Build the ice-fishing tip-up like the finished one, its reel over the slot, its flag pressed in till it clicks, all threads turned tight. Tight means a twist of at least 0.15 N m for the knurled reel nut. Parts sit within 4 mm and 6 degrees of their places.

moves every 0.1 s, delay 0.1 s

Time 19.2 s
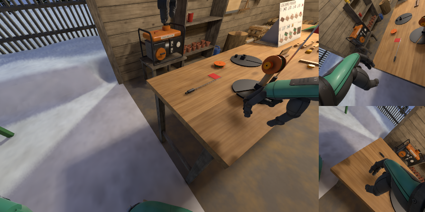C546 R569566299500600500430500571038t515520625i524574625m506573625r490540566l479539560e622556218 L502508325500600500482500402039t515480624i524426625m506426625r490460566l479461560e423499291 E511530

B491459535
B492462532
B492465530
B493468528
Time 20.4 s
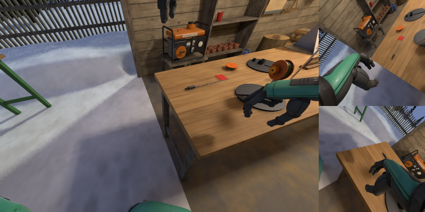C546 R569566299500600500430500571038t515520625i524574625m506573625r490540566l479539560e622556218 L502508325500600500482500402039t515480624i524426625m506426625r490460566l479461560e423499291 E511530

hold
B500497501
B501493502
B502488504
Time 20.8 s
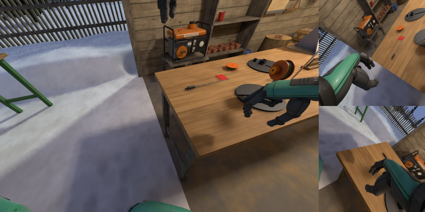C546 R569566299500600500430500571038t515520625i524574625m506573625r490540566l479539560e624556218 L502508325500600500482500402039t515480624i524426625m506426625r490460566l479461560e424499291 E511530

B503484504
B504480505
B505475507
B506471508
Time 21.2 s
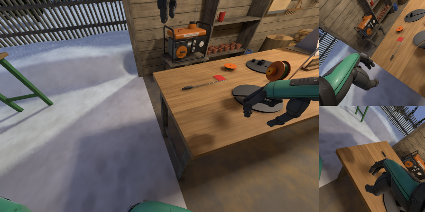C546 R569566299500600500430500571038t515520625i524574625m506573625r490540566l479539560e623556218 L502508325500600500482500402039t515480624i524426625m506426625r490460566l479461560e423499291 E511530

B507467509
B507463510
B508459512
B509455512
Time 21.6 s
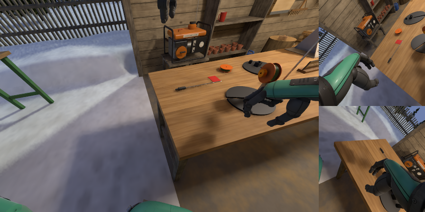C546 R569566299500600500430500571038t515520625i524574625m506573625r490540566l479539560e623556218 L502508325500600500482500402039t515480624i524426625m506426625r490460566l479461560e423499291 E511530

B510451513
B511448514
B512445515
B512442516
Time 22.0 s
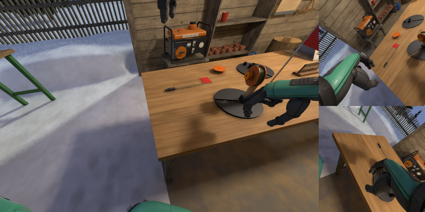C546 R569566299500600500430500571038t515520625i524574625m506573625r490540566l479539560e623556218 L502508325500600500482500402039t515480624i524426625m506426625r490460566l479461560e423499291 E511530

B512439517
B513437517
B514435518
B514432519
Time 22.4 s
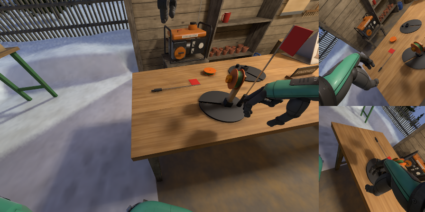C546 R569566299500600500430500571038t515520625i524574625m506573625r490540566l479539560e623556218 L502508325500600500482500402039t515480624i524426625m506426625r490460566l479461560e423499291 E511530

B514430519
B515429519
B516428520
B516426520
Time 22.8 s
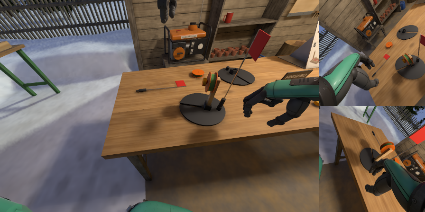C546 R569566299500600500430500571038t515520625i524574625m507573625r490540566l479539560e623556218 L502508325500600500482500402039t515480624i524426625m506426625r490460566l479461560e423499291 E511530

B515425520
B515425520
B516425521
B516425521
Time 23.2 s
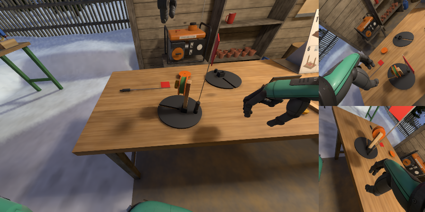C546 R569566299500600500430500571038t515520625i524574625m506573625r490540566l479539560e622556218 L502508325500600500482500402039t515480624i524426625m506426625r490460566l479461560e423499291 E511530

B516426520
B516426520
B516427520
B515428520
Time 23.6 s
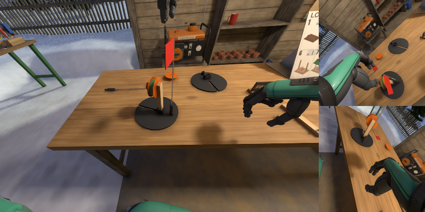C546 R569566299500600500430500571038t515520625i524574625m506573625r490540566l479539560e623556218 L502508325500600500482500402039t515480624i524426625m506426625r490460566l479461560e423499291 E511530

B514430519
B514431519
B514433518
B514435518
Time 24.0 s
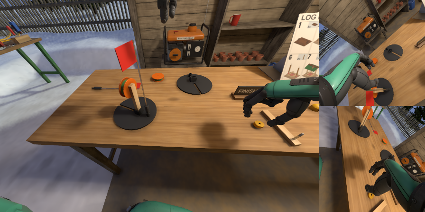C546 R569566299500600500430500571038t515520625i524574625m506573625r490540566l479539560e623556218 L502508325500600500482500402039t515480624i524426625m506426625r490460566l479461560e423499291 E511530

B513438517
B512441516
B511443515
B511446515
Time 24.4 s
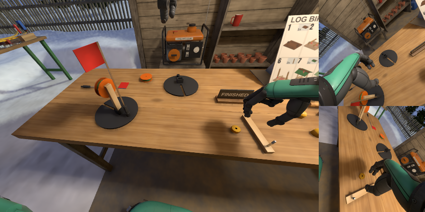C546 R569566299500600500430500571038t515520625i524574625m506573625r490540566l479539560e622556218 L502508325500600500482500402039t515480624i524426625m506426625r490460566l479461560e423499291 E511530

B511450514
B510453513
B509457511
B508461511
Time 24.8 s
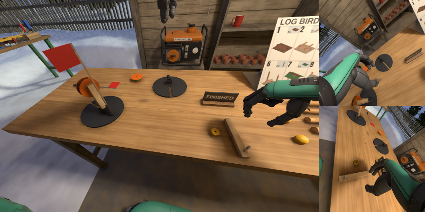C546 R569566299500600500430500571038t515520625i524574625m506573625r490540566l479539560e625556218 L502508325500600500482500402039t515480624i524426625m506426625r490460566l479461560e425499291 E511530

B507465510
B506468509
B505473507
B504477506
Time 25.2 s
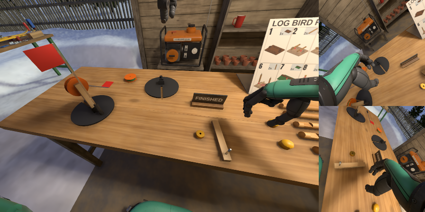C546 R569566299500600500430500571038t515520625i524574625m506573625r490540566l479539560e622556218 L502508325500600500482500402039t515480624i524426625m506426625r490460566l479461560e423499291 E511530

B503482505
B503486504
B502491502
B501495501
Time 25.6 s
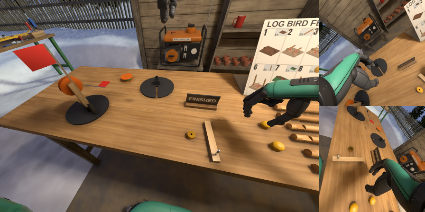C546 R569566299500600500430500571038t515520625i524574625m506573625r490540566l479539560e622556218 L502508325500600500482500402039t515480624i524426625m506426625r490460566l479461560e423499291 E511530

hold
hold
hold
hold
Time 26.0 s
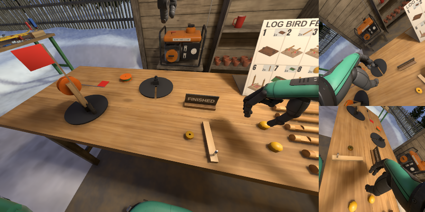C546 R569566299500600500430500571038t515520625i524574625m506573625r490540566l479539560e623556218 L502508325500600500482500402039t515480624i524426625m506426625r490460566l479461560e423499291 E511530

hold
L505504495500503500500
L512511489500507500500
L522522482500513500500
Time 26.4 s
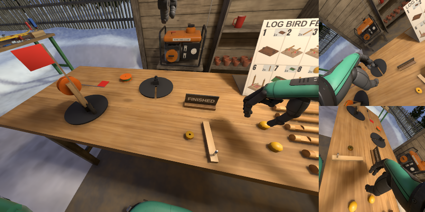C546 R569566299500600500430500571038t515520625i524574625m506573625r490540566l479539560e623556218 L504509323500600500479500402039t515480624i524426625m506426625r490460566l479461560e423500292 E511530

L529532476500519500500
L532541473500524500500
L532545473500527500500e502521510
L530548475499529500500
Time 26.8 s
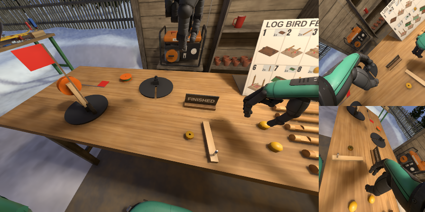C546 R569566299500600500430500571038t515520625i524574625m506573625r490540566l479539560e623556218 L514521315500600500456500410039t515480624i524426625m506426625r490460566l479461560e424506295 E511530

L528550476499531499500
L526553478500533499500
L524555480500534499500e503536509
L522556482500535499500e504535507
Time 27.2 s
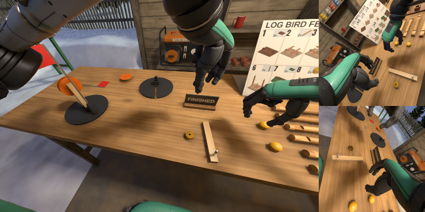C546 R569566299500600500430500571038t515520625i524574625m506573625r490540566l479539560e623556218 L527543305499600500421500438039t515480624i524426625m506426625r490460566l479461560e426518300 E511530

L520556484500535499500e505537506
L516554486500535499500e507536504
L513550489500532500500
L509537493500524500500
